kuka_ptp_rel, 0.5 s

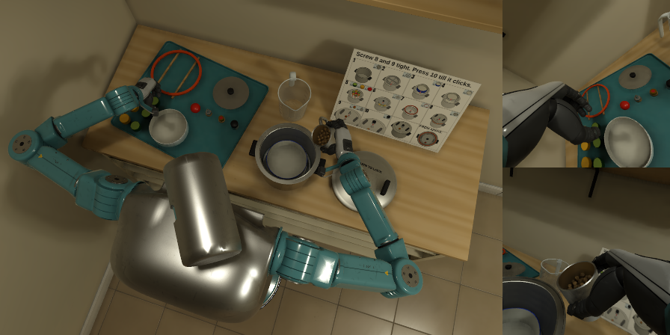R joints 12 65 -24 126 34 -33 60, 466 -230 224, 32 48 -82, 93 2 37, 62, tips 15 7 125, 21 83 125, 4 84 125. L joints 35 80 -33 133 52 -76 61, 408 351 251, 0 0 -100, -98 -18 0, 33, tips 15 -22 124, 22 -71 125, 4 -71 125. Torso joints 417. Base. Camera -42 -202 1395, 27 14 -95, 32 -95 -5

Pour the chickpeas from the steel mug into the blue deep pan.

R: PTP_REL {A1 1.03, A2 0.32, A3 -0.85, A4 -0.34, A5 1.47, A6 0.16, A7 -1.10}
R: GRIP(46.9)
L: GRIP(33.5)
